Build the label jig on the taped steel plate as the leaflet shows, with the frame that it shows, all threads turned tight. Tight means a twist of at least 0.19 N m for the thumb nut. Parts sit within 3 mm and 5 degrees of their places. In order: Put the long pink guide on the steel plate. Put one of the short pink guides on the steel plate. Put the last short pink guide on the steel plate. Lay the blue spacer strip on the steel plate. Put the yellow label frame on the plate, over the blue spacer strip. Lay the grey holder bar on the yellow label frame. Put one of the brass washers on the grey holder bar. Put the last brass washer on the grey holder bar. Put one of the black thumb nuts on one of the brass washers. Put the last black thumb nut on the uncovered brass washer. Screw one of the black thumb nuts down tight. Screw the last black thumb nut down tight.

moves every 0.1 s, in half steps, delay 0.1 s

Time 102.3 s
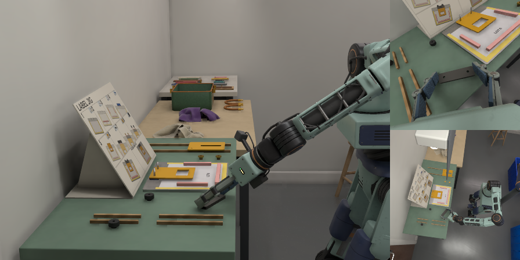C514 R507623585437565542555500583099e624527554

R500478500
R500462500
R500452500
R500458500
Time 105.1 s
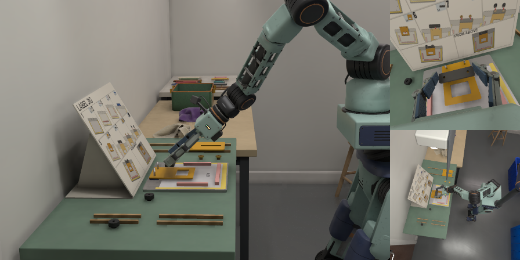C514 R479611640425566506507500600099e567500590

R476500503
R460502506
R454502506
R457502504
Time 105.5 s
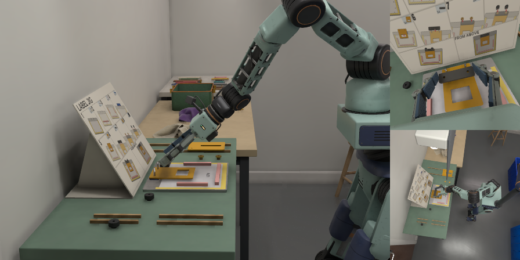C514 R474612641425566506507500600099e565501592

R470502503
R485498500
R496498499501500502500
hold
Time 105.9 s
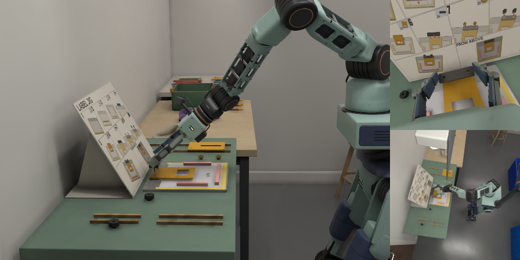C514 R467612642425566506507500600099e562502595

hold
hold
R500504500
R500508500
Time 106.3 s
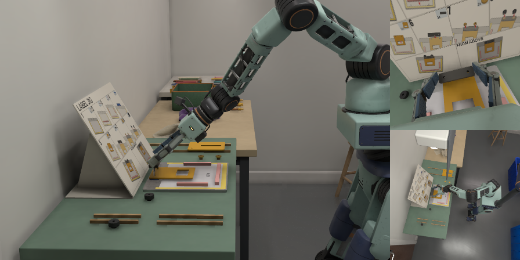C514 R467612642425565506507500600099e562503594

R500510500
R502510499
R502510499
R500510500
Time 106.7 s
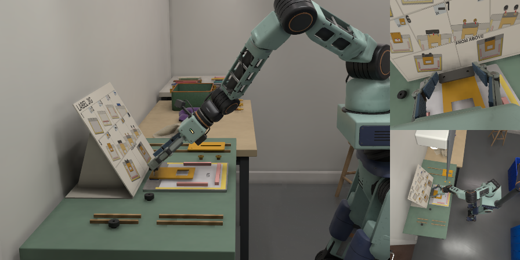C514 R467614642425565506508500600099e561505594

R500510500
R500510500
R500510500
R500510500
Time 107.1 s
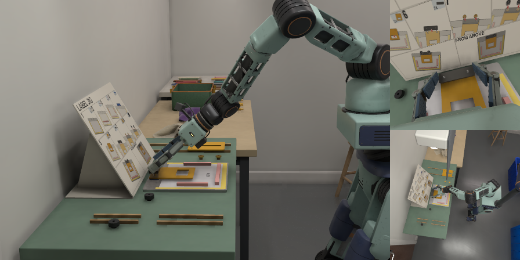C514 R467617641425565506507500600099e560507593

R500510500
R500510500
R500512500
R500510500
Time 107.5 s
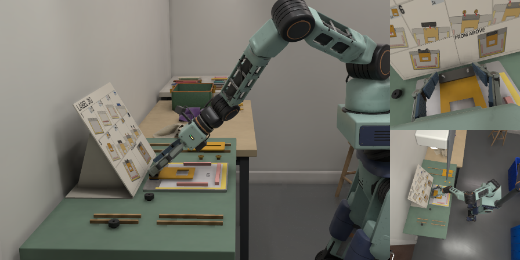C514 R467619642425565506507500600099e560509593

R500500500
hold
hold
hold
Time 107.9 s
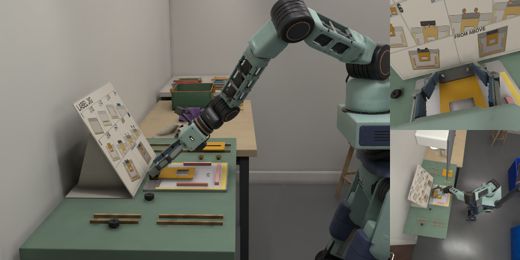C514 R467620642424565506508500600099e559510593

hold
hold
R500500500500500500515
hold
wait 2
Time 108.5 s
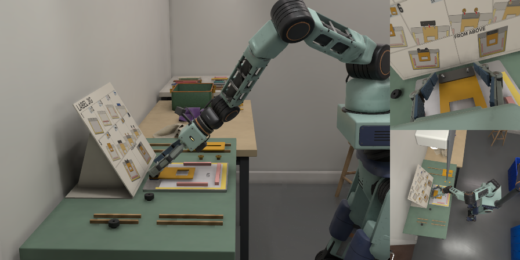C514 R467620642424565506507500600111e559510593

hold
hold
R502494499
R506484500
R513470502
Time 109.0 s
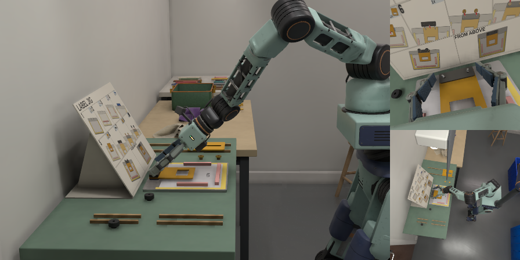C514 R467619641424565506507500600114e560509592

R521460506499500498460
R532458522499504498460
R544464541499508498460
R556474560499510498460
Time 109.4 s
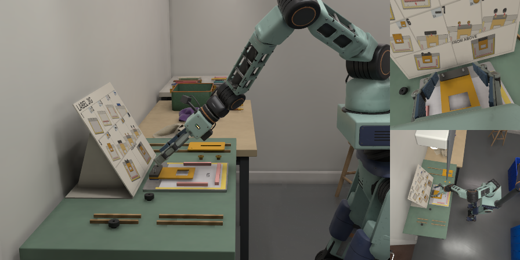C514 R473611645425566507509500600094e563501594

R565482576499514496460
R570492585501516496466
R573496589501516496500
R573502589499514496500
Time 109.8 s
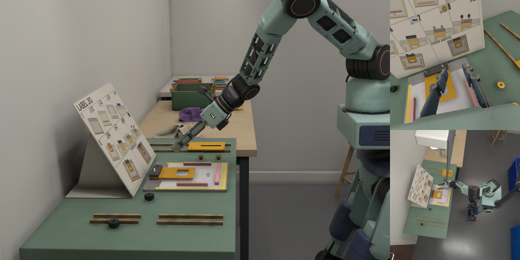C514 R487607661428568515520500598040e565495598

R570506585499514496500
R566510580499514496500
R558510568499514496500
R543508552
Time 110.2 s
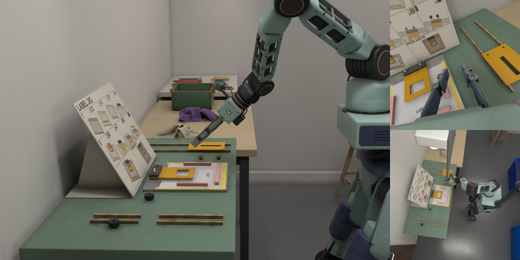C514 R502608679431570521530501596039e560494605

R526506532501506498500
R512502513
R502500501
hold
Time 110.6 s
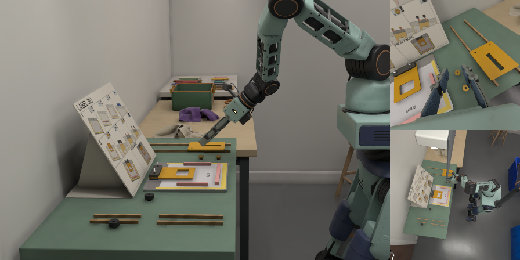C514 R507609685433570524533500594039e558495609

hold
hold
R497510503
R493520504
R487530506
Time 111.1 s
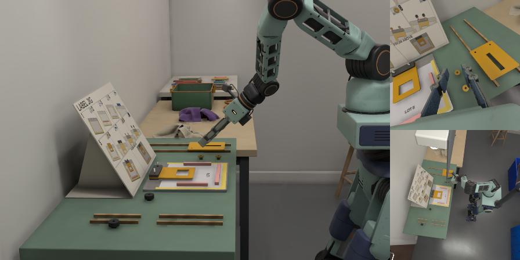C514 R507611685433571524533500594039e557496609

R485536507
R487536506
R489530505
R492524502
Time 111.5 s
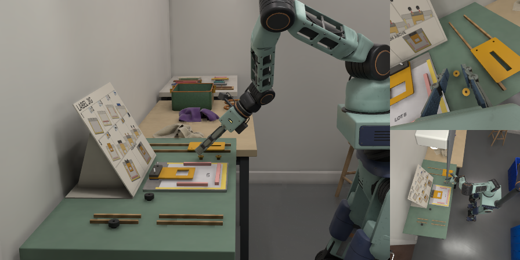C514 R504618686433571524533500594039e552504610

R494516502
hold
hold
R500500500500500500460
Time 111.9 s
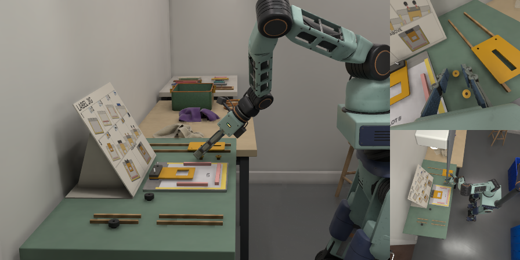C514 R503621687433571524533500594039e550508610

hold
hold
hold
hold
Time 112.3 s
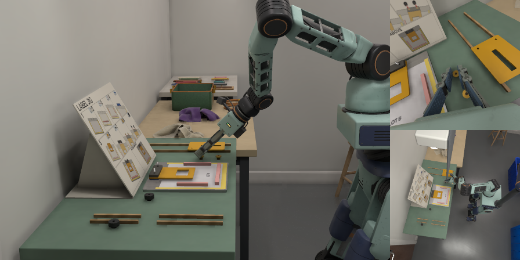C514 R503621687433571524533500594018e550508610

hold
R500498500
R500490500
R500478500
R500464500
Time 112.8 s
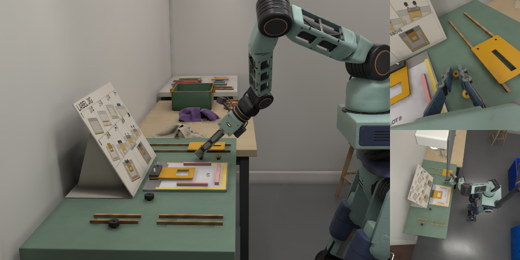C514 R503620687433571524533500594017e551507610

R501454502
R502458501
R500470500
R499486498
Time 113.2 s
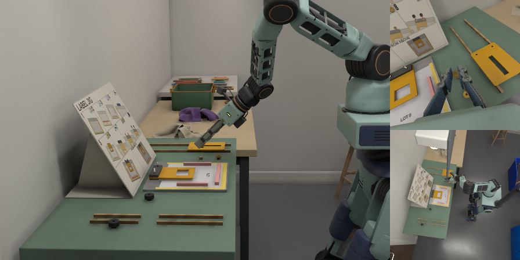C514 R503612687433571524533500594017e555498611

hold
hold
hold
R491496492
R482494480500498500500
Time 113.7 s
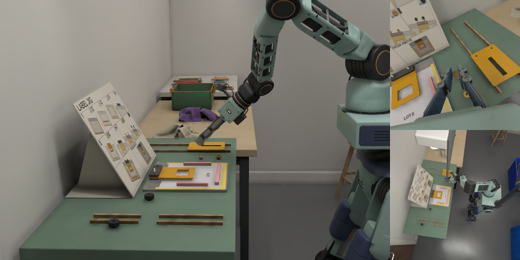C514 R503610687433571524533500594017e556496611

R464490463500496500500
R448486445500494500500
R437484431500494500500
R431486425498494501500
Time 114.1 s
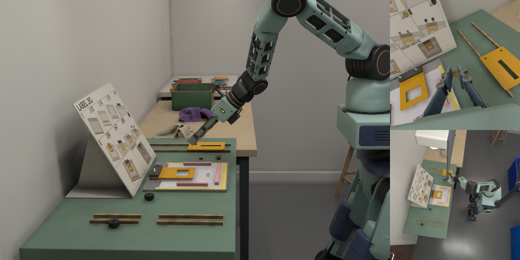C514 R495608679433571522531500595017e560494607

R428494421500494500500
R431500425500494500500
R433508424500494500500
R437514431500492500500
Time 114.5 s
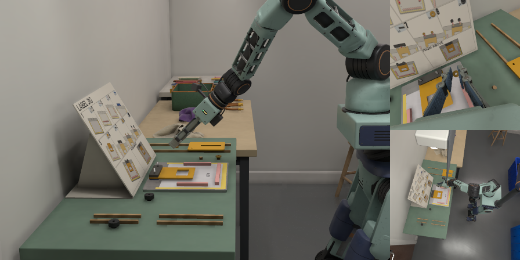C514 R480606663432571519527500596017e564492602

R450520444
R466520462499496502500
R482516480
R494510493
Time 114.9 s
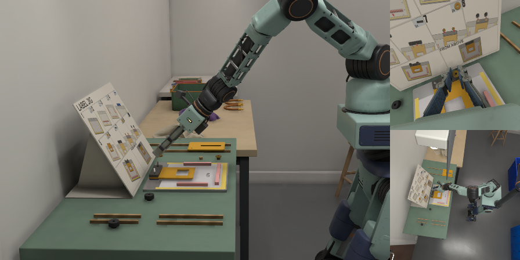C514 R469610651431571517523500597017e563497598

R499506498
hold
hold
hold
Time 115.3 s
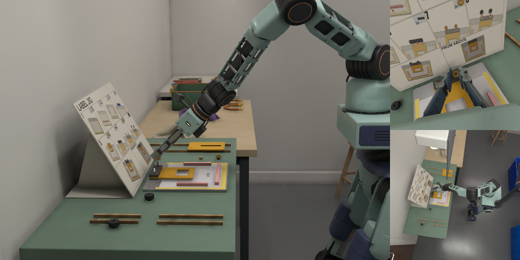C514 R468611650431570516523500597017e562499598

R500502500
R498506501
R498508501
R500508500
R500510500
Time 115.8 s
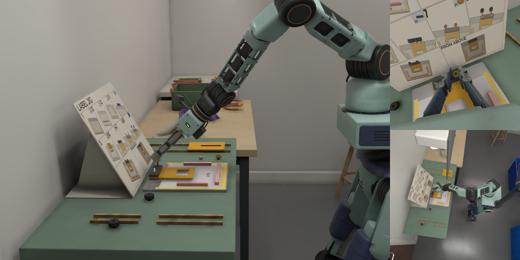C514 R468613650431570516523500597017e561500597

R500510500
R500510500
R500510500
R500510500
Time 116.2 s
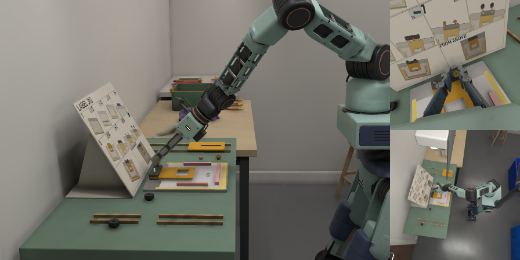C514 R468615650431570516523500597017e561502597

R500510500
R500510500
R500500500
hold
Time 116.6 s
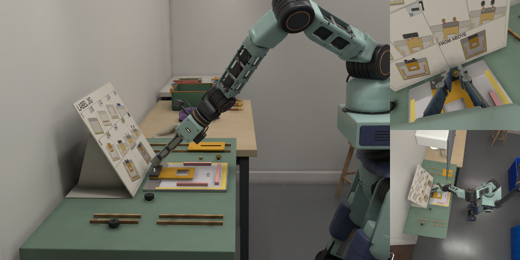C514 R468616650430570516523500597017e560504596

hold
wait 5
R501502498
hold
hold
